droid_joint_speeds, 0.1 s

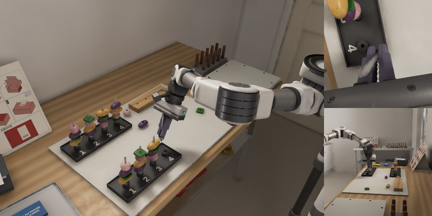R joints -66 105 104 119 -77 -87 48, 681 156 920, 10 41 -90, 98 -21 1, 5. Torso joints 670. Base. Camera 304 924 1643, 36 -73 -58, -88 -47 5

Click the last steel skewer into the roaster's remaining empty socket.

[-0.03, -0.01, 0.02, 0.03, 0.03, 0.01, -0.01, 1.00, 0.000, 0.000, 0.000, 0.00]
